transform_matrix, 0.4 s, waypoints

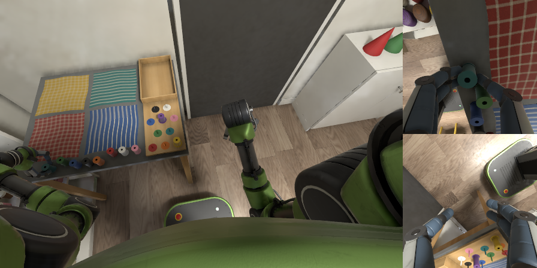R 418 -201 134, 0 0 -100, -87 50 0, 60, tips 0 -39 145, 12 38 146, -12 38 146. L 433 614 36, 0 0 -100, 96 -28 0, 23, tips 0 18 145, 12 -23 146, -12 -21 146. Base. Camera 94 -10 808, 43 -8 -90, -18 -98 0
right matrix: -0.499 -0.867 0.000 0.418 -0.867 0.499 -0.005 -0.201 0.005 -0.002 -1.000 0.134; gripper: 0.060; thumb: 0.000 -0.039 0.145; index: 0.012 0.038 0.146; middle: -0.012 0.038 0.146
left matrix: 0.278 0.961 -0.001 0.433 0.961 -0.278 -0.002 0.614 -0.003 0.000 -1.000 0.036; gripper: 0.023; thumb: 0.000 0.018 0.145; index: 0.012 -0.023 0.146; middle: -0.012 -0.021 0.146
base: 0.000 0.000 0.000

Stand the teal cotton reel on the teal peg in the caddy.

right matrix: -0.499 -0.867 0.000 0.418 -0.867 0.499 -0.004 -0.201 0.004 -0.002 -1.000 0.134; gripper: 0.061; thumb: 0.000 -0.040 0.145; index: 0.012 0.039 0.146; middle: -0.012 0.039 0.146
left matrix: 0.288 0.958 0.000 0.434 0.958 -0.288 -0.002 0.610 -0.001 0.001 -1.000 0.088; gripper: 0.008; thumb: 0.000 0.007 0.141; index: 0.012 -0.012 0.143; middle: -0.012 -0.012 0.144
